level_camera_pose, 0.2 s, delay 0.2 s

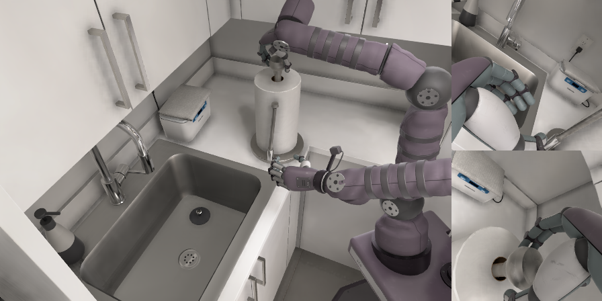R 115 608 1006, 23 95 21, -67 0 75, 56, tips 15 5 140, 24 76 141, 6 77 141, -9 32 70, -22 32 63. L 119 792 758, -15 39 91, 99 0 16, 42, tips 15 -13 140, 21 -70 141, 4 -70 141, -13 -71 136, -28 -73 120. Camera 975, -6 70 72, 100 9 0
R529652501523595521433500575056t500500500i500500500m500500500r500500500l500500500 L530698439485539591599500516042t500500500i500500500m500500500r500500500l500500500

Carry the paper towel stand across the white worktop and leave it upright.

R529652501523595521433500575035t501520498i499491498m500492498r500500497l500500497
